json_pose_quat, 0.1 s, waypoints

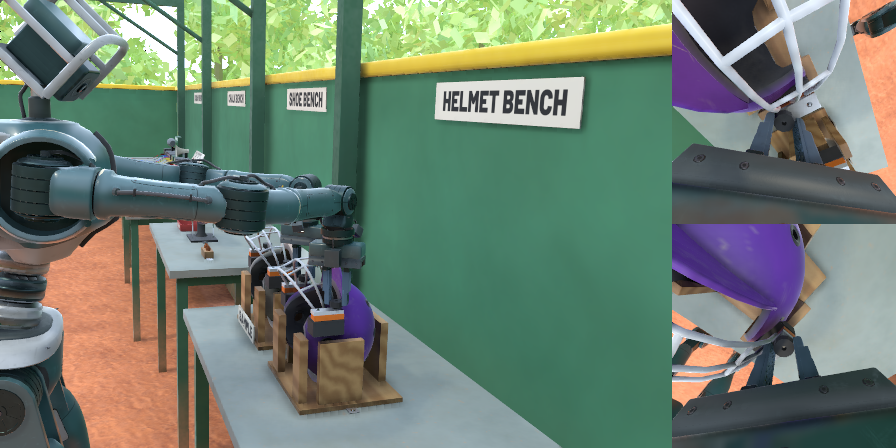R 595 -93 240, 1 -1 -100, 83 -56 2, 27. L 591 135 237, 1 -1 -100, -74 67 -1, 27. Base. Camera 148 -1361 640, 32 93 -18, 95 -32 3
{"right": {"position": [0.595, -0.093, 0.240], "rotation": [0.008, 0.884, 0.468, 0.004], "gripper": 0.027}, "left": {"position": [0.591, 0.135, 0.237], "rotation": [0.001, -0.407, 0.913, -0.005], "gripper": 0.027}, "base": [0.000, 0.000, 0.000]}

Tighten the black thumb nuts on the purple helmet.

{"right": {"rotation": [0.008, 0.882, 0.471, 0.003], "gripper": 0.020}, "left": {"position": [0.590, 0.135, 0.237], "rotation": [0.000, -0.411, 0.911, -0.005], "gripper": 0.022}}
